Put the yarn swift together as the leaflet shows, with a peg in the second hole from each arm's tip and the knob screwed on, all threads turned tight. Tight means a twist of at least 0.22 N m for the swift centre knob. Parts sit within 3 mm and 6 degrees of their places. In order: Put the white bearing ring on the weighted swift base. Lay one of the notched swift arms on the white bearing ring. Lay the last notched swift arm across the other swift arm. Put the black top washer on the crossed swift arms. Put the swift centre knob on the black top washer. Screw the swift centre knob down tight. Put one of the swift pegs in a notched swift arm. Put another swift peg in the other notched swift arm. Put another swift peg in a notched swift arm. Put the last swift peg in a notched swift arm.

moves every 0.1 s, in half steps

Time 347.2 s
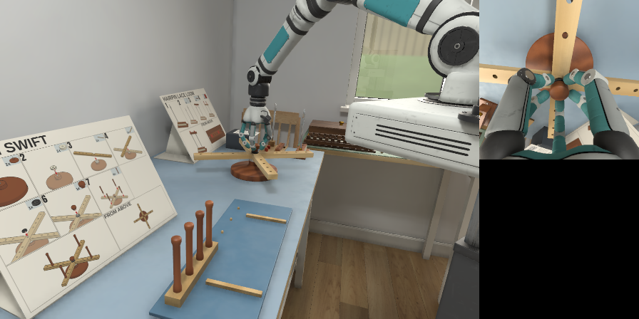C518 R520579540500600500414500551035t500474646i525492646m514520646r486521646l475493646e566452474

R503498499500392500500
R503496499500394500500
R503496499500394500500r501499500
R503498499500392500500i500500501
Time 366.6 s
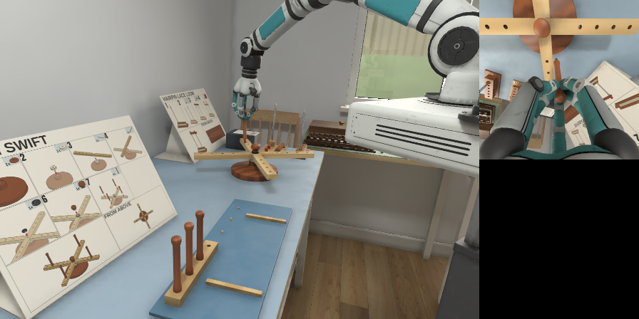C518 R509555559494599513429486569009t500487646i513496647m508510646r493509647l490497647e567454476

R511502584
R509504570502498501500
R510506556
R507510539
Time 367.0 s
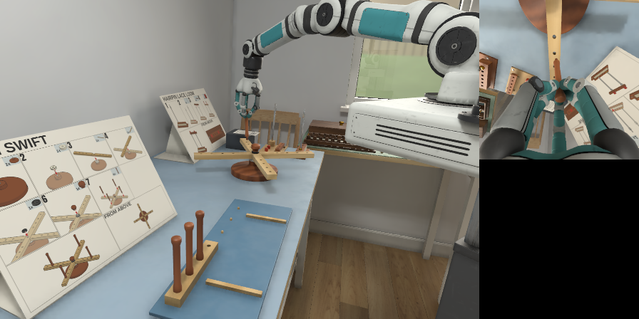C518 R511556577494599512427488567009t500487646i513496647m508510646r493509647l489497647e567474484

R504512527m495494496l512503493
R503508515
R504504504
hold
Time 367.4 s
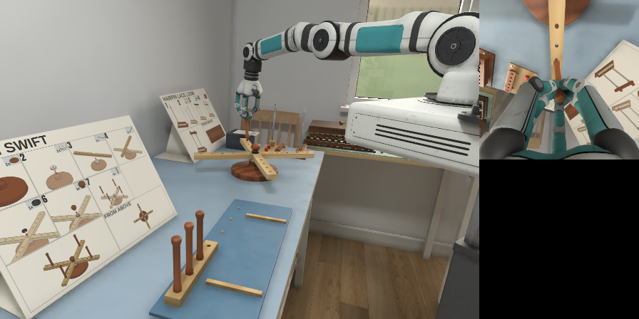C518 R512559582494599512427487567009t500487646i513496647m508510646r493509647l489497647e567487486

hold
hold
R504498497
hold
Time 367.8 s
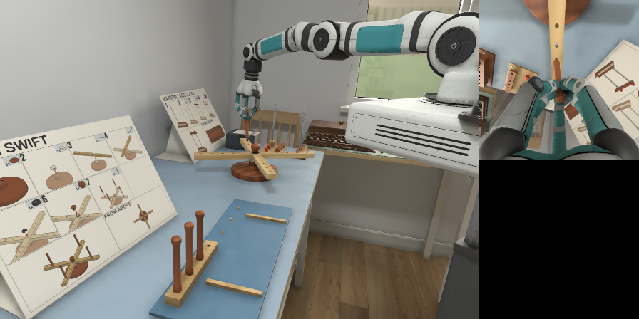C518 R512559582493599512427487567009t500487646i513496647m508510646r493509647l489497647e567487486

hold
hold
hold
hold
R503496499504500502500t501510495i484505490r510488491
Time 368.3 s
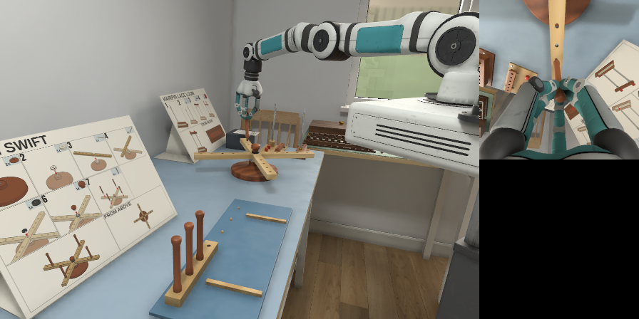C518 R512559582493599512427487567009t500487646i513496647m508510646r493509647l489497647e567488486

R504496496508500506500
R507494490510500507500
R510494489510500507500
R506496492509500505500
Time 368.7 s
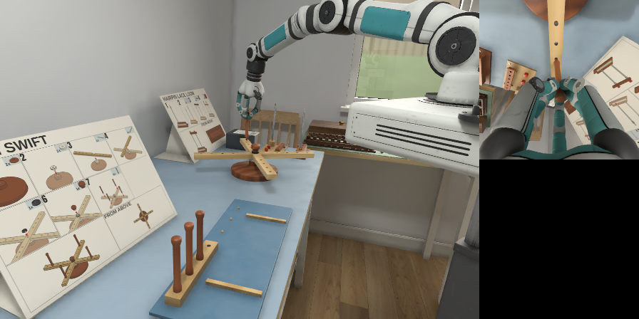C518 R513558581489597519428479566009t500488646i512496647m508510646r494510647l489497647e569470484

R504496496507500504500
hold
hold
R503498499
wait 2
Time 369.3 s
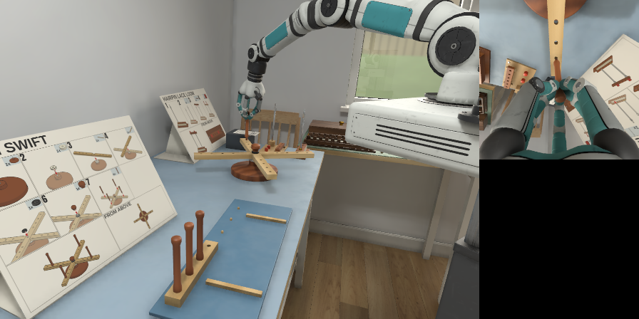C518 R513558581488597522428476565009t500488646i512496647m508510646r494510647l489497647e569466483

Rt501510494m494494496l512502493
hold
hold
R504498497
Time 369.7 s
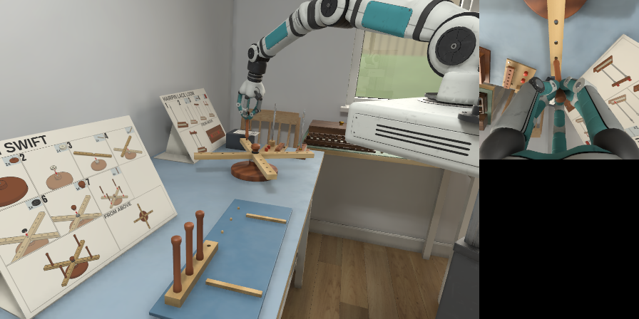C518 R513558581488597522428477565009t500488646i513497647m508511646r494510647l490497647e569466483

hold
R504500496
R504504497
R504508497
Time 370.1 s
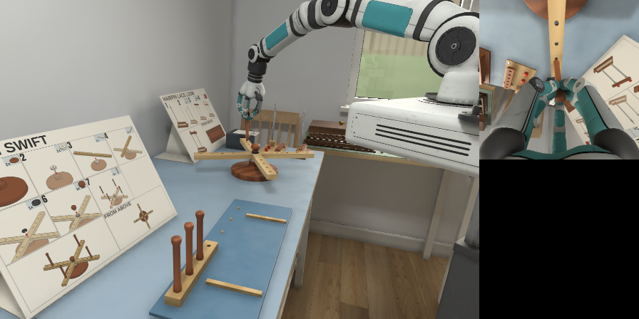C518 R513559581488597522428476565009t500488646i513497647m508511646r494510647l490497647e569466483

R503510499
R501510498
R501510498
R504514497
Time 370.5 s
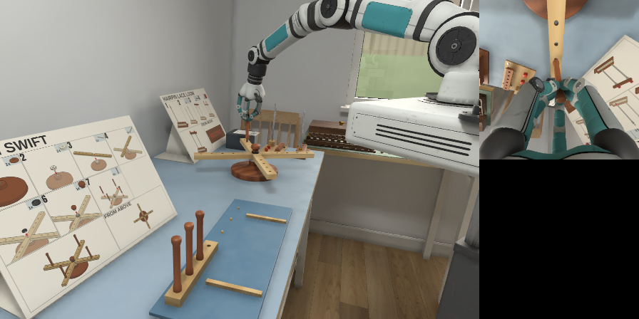C518 R513560581488597522428476565009t500489646i512497647m508511646r494510647l490497647e569467483

R503498499
R504496497t501509495m494493495r509486490
Rt501509495
Rt501509495l511501494
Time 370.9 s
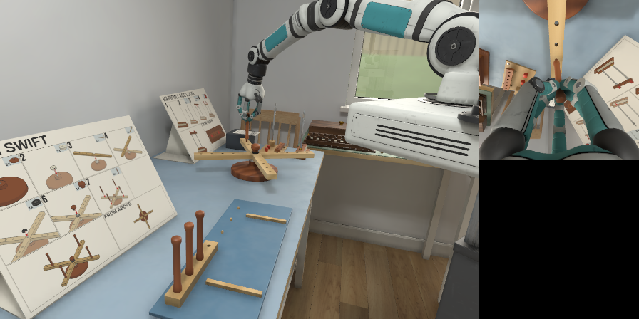C518 R513560581488597521428477565009t500488646i512497647m508511646r493510647l489497647e569467483

Rt501509494
Rt501509494
Rt501509494i484505490r510487490l511502494
R504490497t501509495
R504486497t501509495
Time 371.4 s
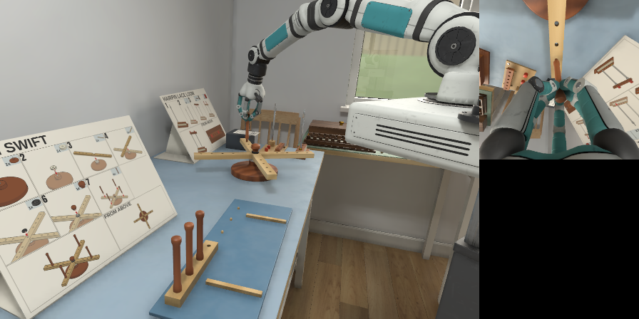C518 R513560580488597521428477565009t500488646i512497647m508511646r493510647l489497647e569466483

Rt501509495
Rt501510495m495493495
Rt501510495
Rt501509495
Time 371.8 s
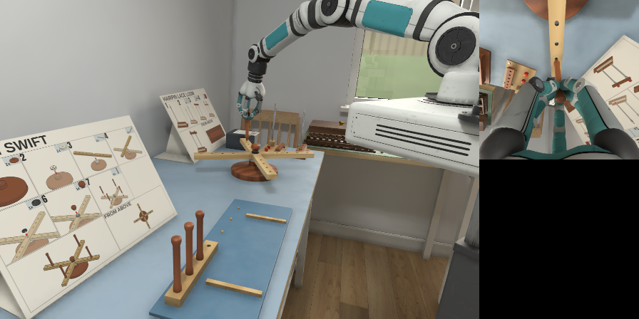C518 R513559580488597522428476565009t500488646i512497647m508511646r493510647l489497647e570465483

Rt501509494
Rt501509494
Rt501509494
Rt501509495
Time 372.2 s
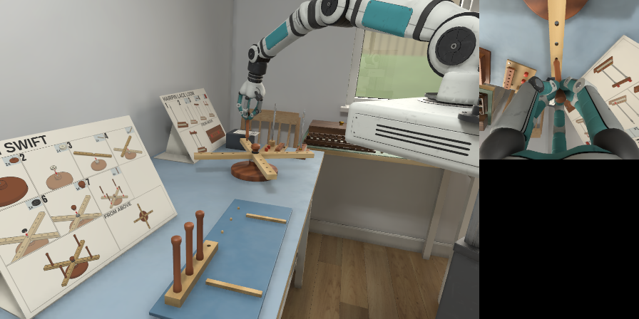C518 R513559580488597522428477565009t500488646i512497647m508511646r494510647l489497647e570465483

Rt501509495
Rt501509495
Rt501509495
R501498498t501509495
Rt501509495r510486490
R501502498t501509495
R503506499t501509495
R503508499t501509495
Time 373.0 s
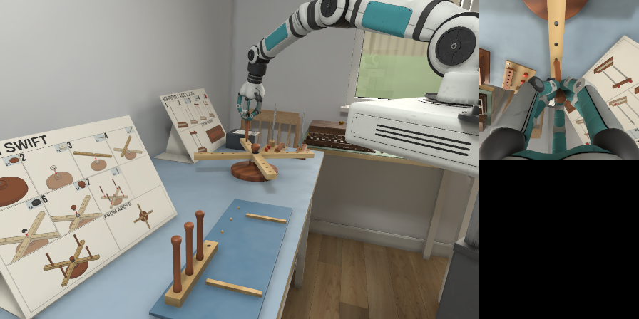C518 R513560580488597521428477565009t500488646i512497647m508511646r494510647l489497647e569466483

R503508499t501509495
R503510499t501509495
R503510499t501509495
R503508499t501509495
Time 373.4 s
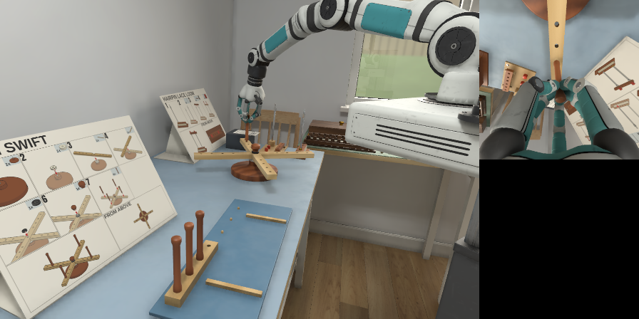C518 R513562581488597521428477565009t500488646i512497647m508511646r494510647l489497647e569468483

R502508496t501509495
R502506496t501509495
R503504499t501509495
R503500499t501509495
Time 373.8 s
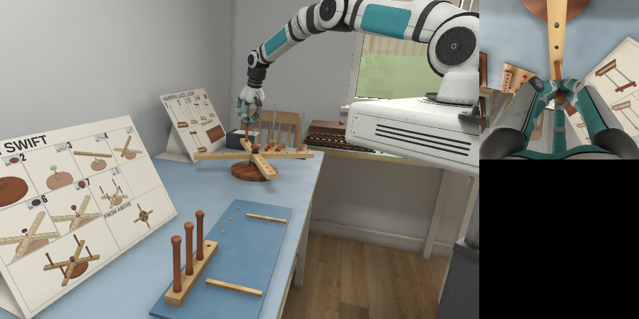C518 R513564580488597522428477565009t500488646i512497647m508511646r494510647l489497647e569468484

Rt501509495
Rt501509495
Rt501509495
Rt501506497i489503494m496495498r507491494l507501497
R503496499t500501499i497501498m499499499r502498498l502500499
Rt500499500i501500500m500501500r500501500l499500500
R503494499
Rt500499500m500501500r499500500
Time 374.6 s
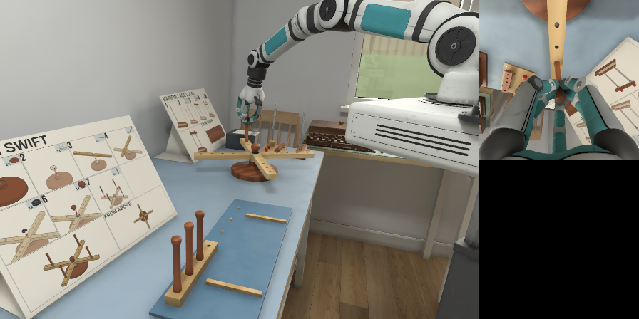C518 R513563580488597522428477565012t500486646i514496648m509512647r493511648l488497647e569468484

Ri501500499m501501499r499500499l499500499
R503496499t500496499i503499499m502503499r498503499l496499499
R503494499t500493500i508497499m504506500r494508499l490497499
R503492499t500490501i510496500m506508501r493509500l489496500
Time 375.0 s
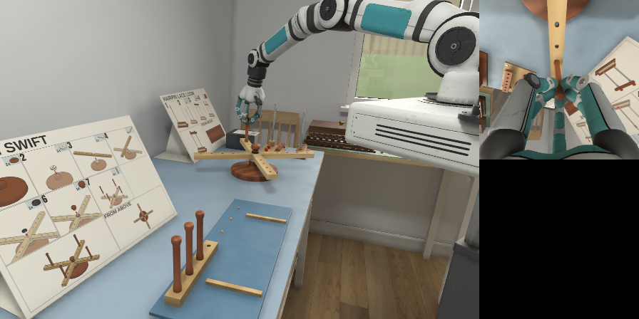C518 R513563581488597522428477565022t500481646i519495646m511516646r489516646l482495646e569468484

R502490496t500489501i510496500m507509501r493509500l489496501
R502482496t500493500m504506500
R501462494m502503500
R499452479t500499500
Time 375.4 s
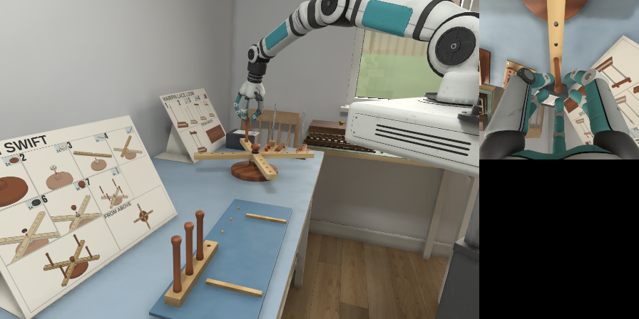C518 R513559580488597522428476565039t500473646i526492646m516523646r484522646l474492647e569465483

R495462444499502502500
R490482405498504499500
R486496381496506498500
R484504373496508498500
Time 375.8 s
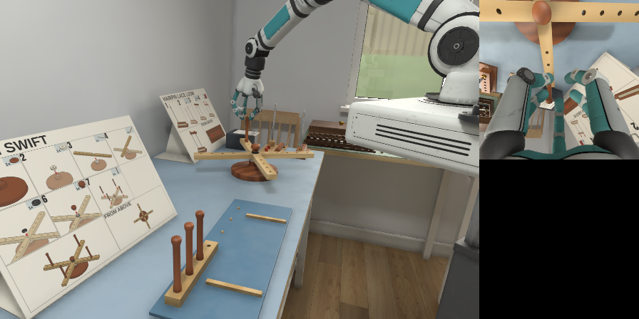C518 R510554563488597521429477567040t500472647i527492646m516523646r484523647l474492647e569448473

R483506370495510497500
R483504370495510497500
R484504368495512497500
R486506369493512496500
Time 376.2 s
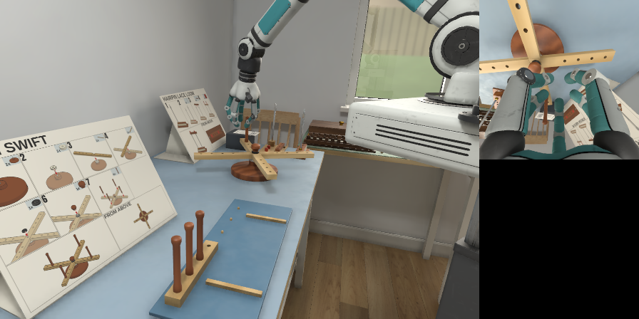C518 R505556531492598519436481574040t500472647i527492646m516523646r484523647l474492647e567435460

R485506371492512498500
R484506373492512498500
R485504371492512498500
R485504371492512498500
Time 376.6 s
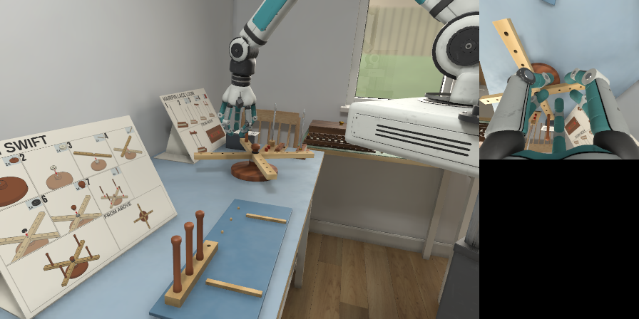C518 R501558503495599515442485580040t500472647i527492646m516523646r484523647l474492647e564428449

R485504371492514498500
R483506370492514498500
R483506370492512498500
R485506371492512498500
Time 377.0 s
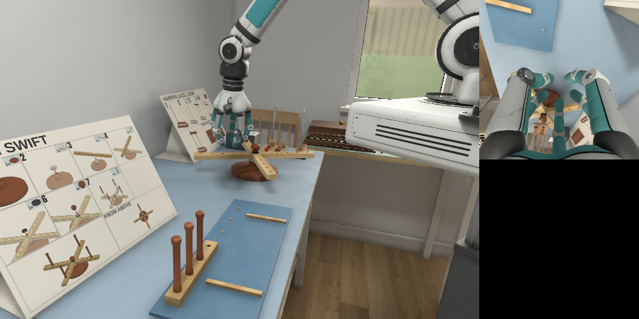C518 R497559479497599511450489586040t500472647i527492646m516523646r484523647l474492647e562424437

R485504371494512499500
R485504371494512499500
R485506371491512500500
R485506371491512500500
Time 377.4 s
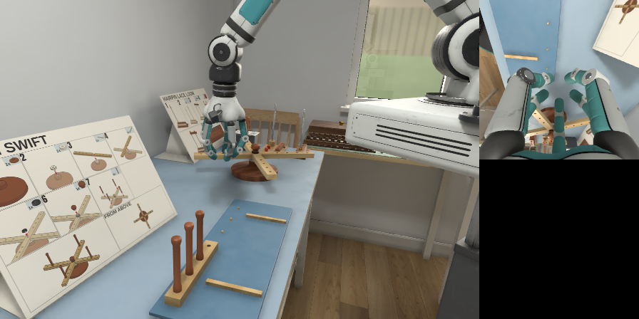C518 R492561447499600506459494591040t500472647i527492646m516523646r484523647l474492647e559422426

R485504371494512499500
R483504370494512499500
R485506371493510501500
R485506376493508501500
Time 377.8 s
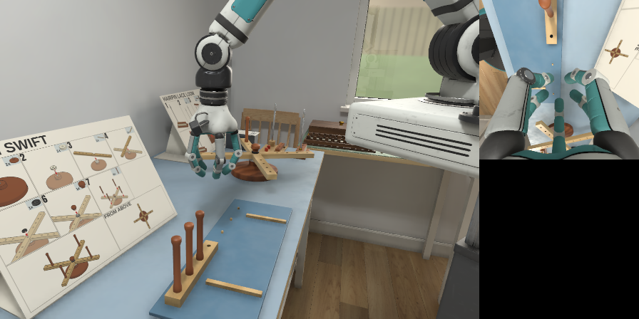C518 R488562419500600503466498594040t500472647i527492646m516523646r484523647l474492647e556423415

R485506383495508502500
R486506394496506500500
R489506411496504500500
R491508428
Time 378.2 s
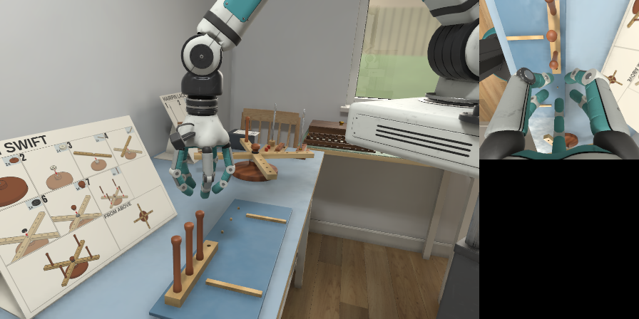C518 R484564398500600500470500596040t500472647i527492646m516523646r484523647l474492647e553425405

R495512448
R498512465
R499506484
hold
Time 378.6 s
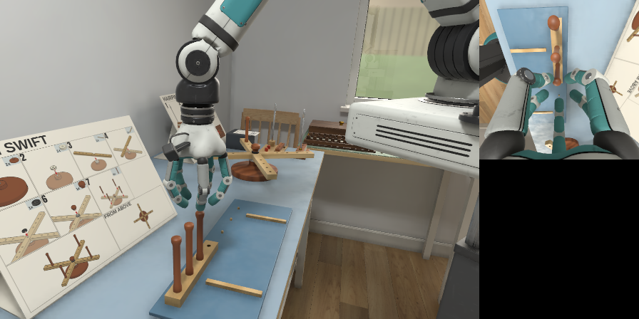C518 R483566392500600500470500595040t500472647i527492646m516523646r484523647l474492647e551428401

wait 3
R503498499
hold
hold
R506514501l501500500
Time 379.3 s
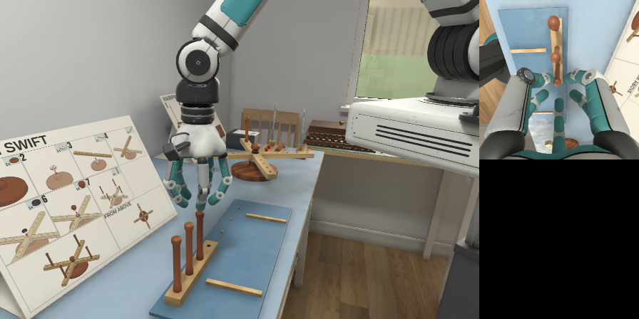C518 R483566392500600500470500595040t500472647i527492646m516523646r484523647l474492647e551428401

R511530501t500504500i496501500m498497500r502497500l505501500
R509538500t500505500m497496500r503496500
R504536500t500505500i496501500r503496500l506502500
R504532500t500505500i495501500m497496500r503496500l506502500
